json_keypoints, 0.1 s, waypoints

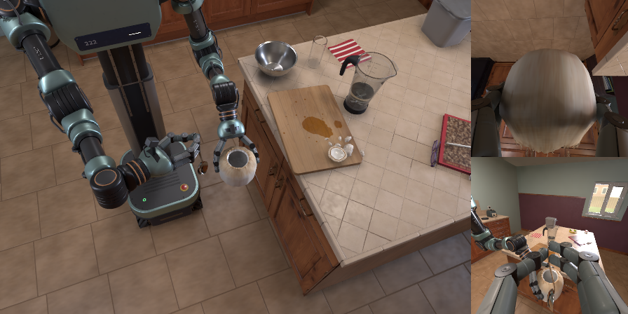R 595 119 492, -36 92 -14, 92 38 13, 0, tips 0 -10 145, 12 6 146, -12 5 146. L 549 264 218, 77 -8 -63, 10 100 0, 120, tips 0 68 146, 12 -68 147, -12 -70 147. Camera 1090 21 1234, -48 21 -85, 35 94 3
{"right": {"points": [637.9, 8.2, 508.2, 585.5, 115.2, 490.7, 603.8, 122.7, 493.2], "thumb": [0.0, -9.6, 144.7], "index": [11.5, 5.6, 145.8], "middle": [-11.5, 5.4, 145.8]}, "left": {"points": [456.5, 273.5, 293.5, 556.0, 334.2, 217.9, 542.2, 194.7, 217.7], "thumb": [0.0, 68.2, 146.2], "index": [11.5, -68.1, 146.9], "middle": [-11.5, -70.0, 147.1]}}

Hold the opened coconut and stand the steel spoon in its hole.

{"right": {"points": [638.3, 8.2, 508.5, 585.1, 114.7, 490.4, 603.4, 122.4, 493.0], "thumb": [0.0, 4.1, 138.3], "index": [11.5, -6.3, 139.9], "middle": [-11.5, -5.2, 141.0]}, "left": {"points": [476.4, 235.5, 304.7, 582.5, 273.8, 229.8, 551.8, 152.0, 229.4], "thumb": [0.0, 32.9, 148.9], "index": [11.5, -39.1, 150.9], "middle": [-11.5, -46.3, 152.4]}}
